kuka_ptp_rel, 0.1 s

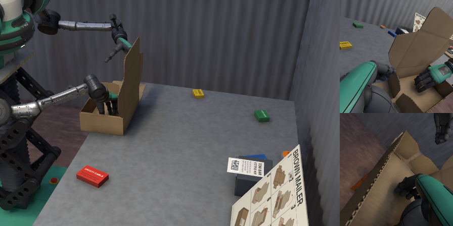R joints 27 26 -40 99 59 -70 -54, 430 -26 798, 14 1 -99, 0 100 1, 71, tips 15 3 125, 21 88 126, 4 89 125, -13 90 122, -27 92 108. L joints -9 41 11 105 105 -65 -1, 400 227 912, -20 -86 -48, -97 23 0, 96, tips 15 12 123, 21 -106 124, 4 -106 126, -12 -106 122, -28 -104 103. Torso joints 280. Base. Camera 899 -1416 1727, -14 84 -53, 98 19 4

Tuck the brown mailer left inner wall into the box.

R: PTP_REL {A1 -0.04, A2 0.05, A3 0.02, A4 0.07, A5 0.02, A6 0.01, A7 0.00}
R: GRIP(69.1)
R: SET_thumb({thumb_x 0.0, thumb_y -1.9, thumb_z 0.1})
R: SET_index({index_x 0.0, index_y -1.9, index_z 0.9})
L: PTP_REL {A1 -0.67, A2 0.63, A3 0.60, A4 0.88, A5 -0.48, A6 -0.58, A7 -1.89}
L: GRIP(95.7)
L: SET_thumb({thumb_x -0.1, thumb_y -8.6, thumb_z 1.6})
L: SET_index({index_x -0.1, index_y 5.3, index_z 1.0})
L: SET_middle({middle_x 0.0, middle_y 4.6, middle_z -0.4})
L: SET_ring({ring_x -0.1, ring_y 4.8, ring_z 0.2})
L: SET_little({little_x -0.1, little_y 2.9, little_z 1.9})
